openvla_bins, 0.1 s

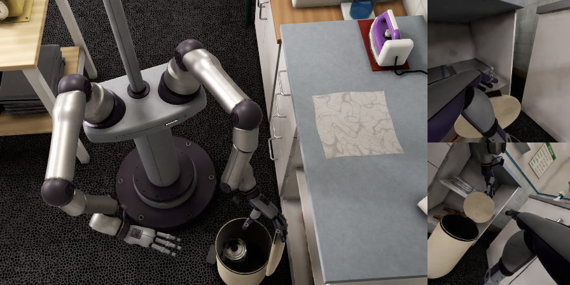R -205 394 1724, 47 56 68, 83 -1 -56, 106, tips 17 -13 136, 33 159 105, 6 171 109, -22 162 104. L 182 333 1648, -8 90 44, -94 -21 26, 106, tips 11 20 132, 30 -129 131, 5 -130 135, -19 -129 129. Camera 2220, -3 -49 -87

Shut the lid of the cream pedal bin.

128 128 128 128 128 128 255 128 128 128 128 128 128 128 128 128 128 128 128 116 126 132 128 128 128 255 128 128 128 128 128 128 128 128 128 128 128 128
